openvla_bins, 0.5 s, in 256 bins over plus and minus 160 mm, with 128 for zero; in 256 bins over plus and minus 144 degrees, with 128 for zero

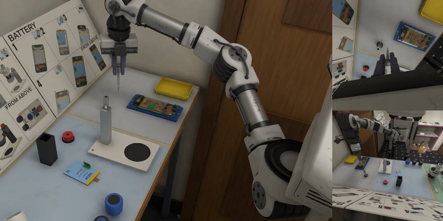R -155 -130 1057, -10 78 61, 96 -8 25, 14. Base. Camera 1577, 10 -79 -61

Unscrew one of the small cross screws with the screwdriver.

163 133 147 123 170 160 0 128 128 128
